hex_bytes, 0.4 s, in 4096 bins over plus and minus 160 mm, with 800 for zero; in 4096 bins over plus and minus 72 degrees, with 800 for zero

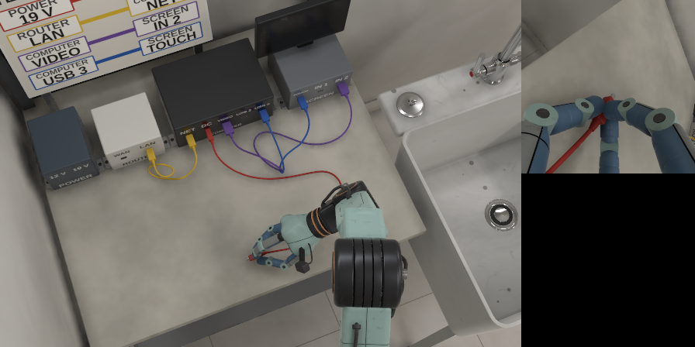R 15 1408 362, -76 60 -25, -55 -39 74, 4, tips 0 -13 145, 3 2 144, -11 8 145. Base. Camera 1454, 1 93 36, 100 -1 0

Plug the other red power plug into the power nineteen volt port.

82081D7ED7F27FF806FFF8008008008118028117FD7F3801800800800
